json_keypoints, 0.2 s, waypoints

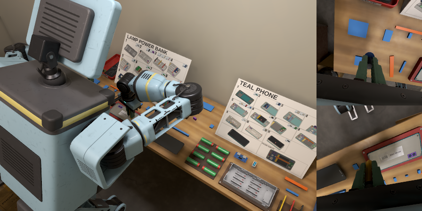R 362 -34 95, 0 1 -100, 17 99 1, 13. L 434 318 88, 0 0 -100, -1 -100 0, 10. Base. Camera -218 -632 1075, 54 40 -75, 59 -81 -1
{"right": {"points": [362.8, -35.8, 215.5, 359.5, -50.5, 95.3, 365.2, -17.8, 95.7]}, "left": {"points": [433.8, 317.8, 207.6, 433.4, 302.6, 87.7, 433.6, 332.8, 87.6]}, "base": [0.0, 0.0, 0.000]}

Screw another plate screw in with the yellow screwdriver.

{"right": {"points": [363.0, -36.1, 213.5, 356.3, -42.9, 93.4, 369.0, -27.3, 93.5]}, "left": {"points": [434.2, 317.9, 208.2, 433.9, 307.4, 88.2, 434.0, 328.2, 88.2]}, "base": [0.1, 0.1, 0.000]}
